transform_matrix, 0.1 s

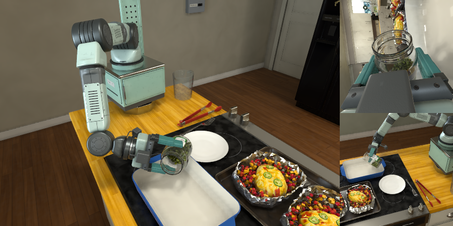R 577 -204 135, 63 74 -25, 0 -32 -95, 84. Camera 990 -536 611, -68 52 -52, 62 78 -2
matrix: 0.780 0.004 0.626 0.577 -0.591 -0.323 0.739 -0.204 0.204 -0.947 -0.249 0.135; gripper: 0.084

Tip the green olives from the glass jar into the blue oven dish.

matrix: 0.725 -0.112 0.679 0.586 -0.685 -0.217 0.696 -0.206 0.070 -0.970 -0.234 0.127; gripper: 0.073
